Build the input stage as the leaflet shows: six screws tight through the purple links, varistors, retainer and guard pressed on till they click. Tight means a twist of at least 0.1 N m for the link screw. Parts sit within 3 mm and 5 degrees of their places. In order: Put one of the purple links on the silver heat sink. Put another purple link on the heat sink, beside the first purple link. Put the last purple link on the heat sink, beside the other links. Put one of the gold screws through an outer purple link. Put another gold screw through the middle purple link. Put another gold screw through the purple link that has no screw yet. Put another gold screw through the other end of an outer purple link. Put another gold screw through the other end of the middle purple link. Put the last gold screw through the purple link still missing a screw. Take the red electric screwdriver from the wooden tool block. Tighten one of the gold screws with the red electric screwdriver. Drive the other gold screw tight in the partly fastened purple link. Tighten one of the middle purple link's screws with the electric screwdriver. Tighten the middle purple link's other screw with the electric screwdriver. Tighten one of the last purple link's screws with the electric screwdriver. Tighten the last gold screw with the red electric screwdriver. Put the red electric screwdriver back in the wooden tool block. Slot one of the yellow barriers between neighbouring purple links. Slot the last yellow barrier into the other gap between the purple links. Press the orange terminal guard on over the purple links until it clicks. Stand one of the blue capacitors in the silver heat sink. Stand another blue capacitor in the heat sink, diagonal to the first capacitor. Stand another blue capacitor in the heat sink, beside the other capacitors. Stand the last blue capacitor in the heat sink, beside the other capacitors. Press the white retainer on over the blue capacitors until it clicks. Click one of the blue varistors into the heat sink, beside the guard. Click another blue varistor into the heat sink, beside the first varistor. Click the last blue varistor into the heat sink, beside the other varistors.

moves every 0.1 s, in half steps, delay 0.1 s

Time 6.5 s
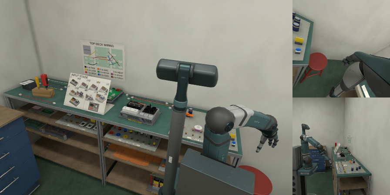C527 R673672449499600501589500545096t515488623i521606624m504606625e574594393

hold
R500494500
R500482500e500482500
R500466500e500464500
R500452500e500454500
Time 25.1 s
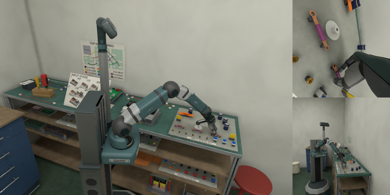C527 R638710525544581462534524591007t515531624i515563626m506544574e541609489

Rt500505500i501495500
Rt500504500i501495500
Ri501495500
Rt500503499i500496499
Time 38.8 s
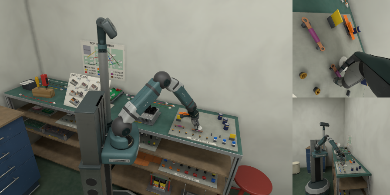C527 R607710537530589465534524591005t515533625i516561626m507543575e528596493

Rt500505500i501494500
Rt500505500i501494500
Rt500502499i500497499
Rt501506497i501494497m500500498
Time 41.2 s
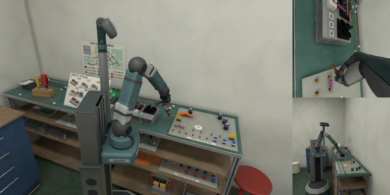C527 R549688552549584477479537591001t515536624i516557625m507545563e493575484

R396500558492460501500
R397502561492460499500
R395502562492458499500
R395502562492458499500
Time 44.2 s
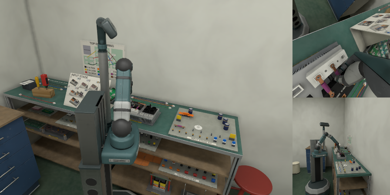C527 R479697592559579516421552531001t515535624i516557625m507545563e474584509

R498502500
hold
Rt501509497i501494498
Rt501507498i501496499
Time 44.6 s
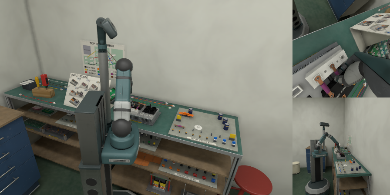C527 R479697592559579516421552531001t516534625i516557625m507545563e474584509

Rt500502500i500499500
Rt500499500i500501500
Rt500497500i500503500
Rt500497500i499504500
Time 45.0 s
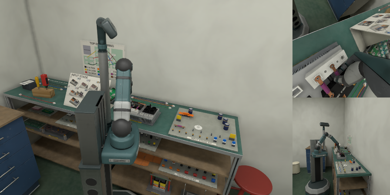C527 R479697592559579516421552531004t516532625i516558625m507545563e474584509

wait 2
Ri499504500
hold
Ri499505501
Ri499505501
Ri499506501
hold
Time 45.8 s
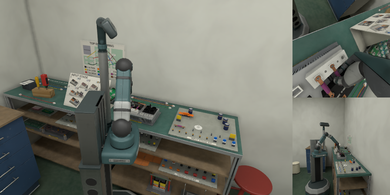C527 R479697592559579516421552531007t515530625i516560624m507545563e474584509

hold
Ri499506502
R496496501i499507502
R490480498500498500500
R485464495
R500456488502504502500i500501500m500500502
R528458481502514502500t500500499i500497499
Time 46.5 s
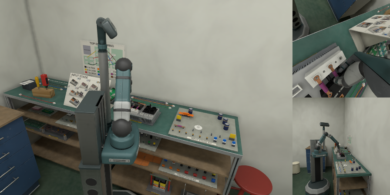C527 R477692591558579517420552530010t515530625i515566626m507545563e474582505

R559466476503528505500m500499507
R578478472503536507500i500498500m500499504
R589490472503540507500m499499507
R592494474505540507500m499500505
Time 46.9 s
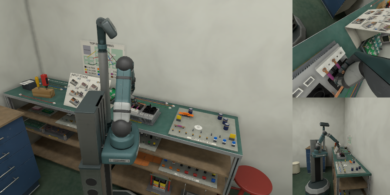C527 R489686586558581507426549547008t516530624i515563625m507544568e478579499

R592498474505540505500m500500505
R591498470505540505500
R590500466505540505500
R590498464505540505500
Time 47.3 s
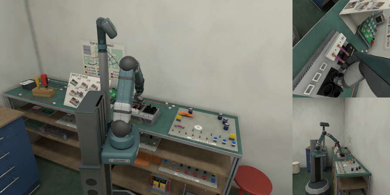C527 R507686580554584493441544568008t516530624i515563626m507543574e483577495

R588498463505540505500
R588498461505540505500
R588500463505540505500
R588500463505538505500
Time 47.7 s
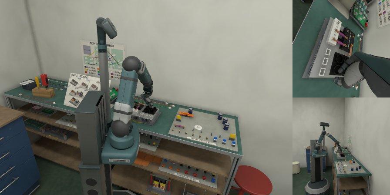C527 R524686572547586482461539583008t516530624i515563626m507543574e488577492

R590502464505538505500
R590504464508540503500
R592514464508540503500
R592522464508540503500
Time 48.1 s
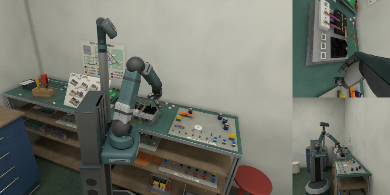C527 R541687565538589474484534593008t516530624i515563626m507543574e494577491

R592534466508538503500
R594542464508538503500
R595548460508538503500
R593548460508538503500
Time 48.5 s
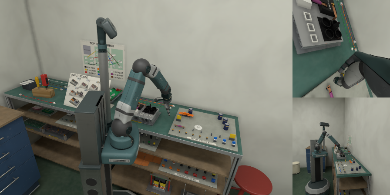C527 R558694558527591470510529595008t516530624i515563626m507543574e504581494

R581544460508534501500
R565536465508528501500
R541522477504516501500
R516508489502506500500
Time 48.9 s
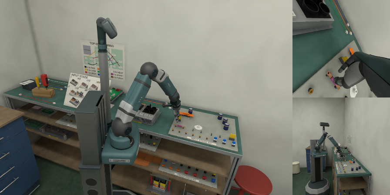C527 R573703551517594469531525592008t516530624i515563626m507543574e512586495

hold
hold
hold
hold
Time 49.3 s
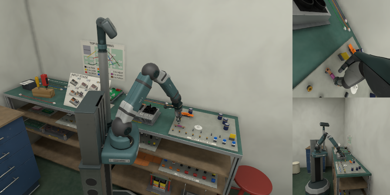C527 R574703550517594469532524592008t516530624i515563626m507543574e512586495

R500500500
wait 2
R505516495500502500500t500498501i500502500
R508530491
R508538489500502500500t500499500
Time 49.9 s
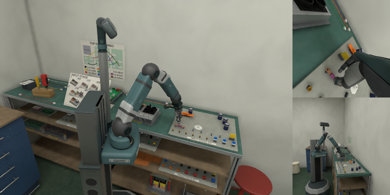C527 R574705550517594469532524591009t515529625i515564626m507543574e513587496

R506530491500502500500
R503518492
R503506496
hold
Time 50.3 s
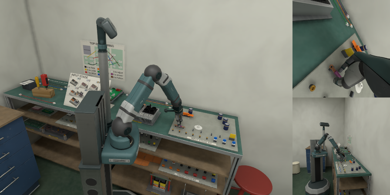C527 R576710548517594469533525591010t515529624i515565626m507543574e516589497

hold
Rt499505500i500494500
R498500498
Rt500505500i501494500
Rt500504500i501494500
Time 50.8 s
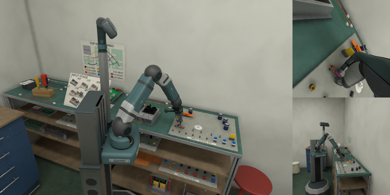C527 R575710548517594469533525591004t515533624i516560626m507543574e515589497

Rt501504500i501494500
Rt500501500i500497499
Rt501505498i501494497m500500499
Rt501508497i501493497m500500497
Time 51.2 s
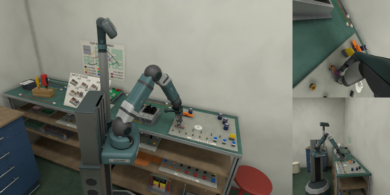C527 R575710548517594469533524591002t515533625i516557626m507543574e515589497

hold
Rt501509498i501492498m500500497
Rm500500497
Rm500500497
